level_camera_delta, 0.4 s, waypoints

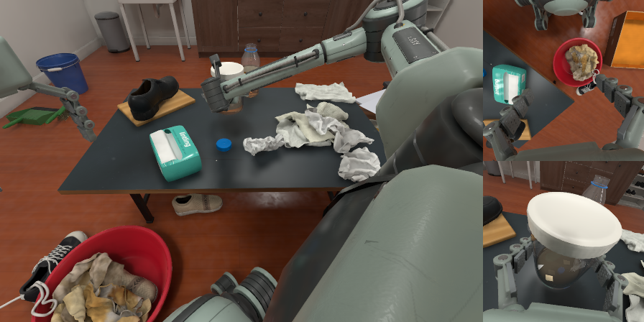R -43 331 660, 6 41 91, 100 0 -7, 96. L -286 223 223, 0 100 0, -56 0 -83, 116. Camera 428, 0 71 71, 100 0 0

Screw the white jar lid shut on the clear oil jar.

R469442459500489500491 L506462520500458500500
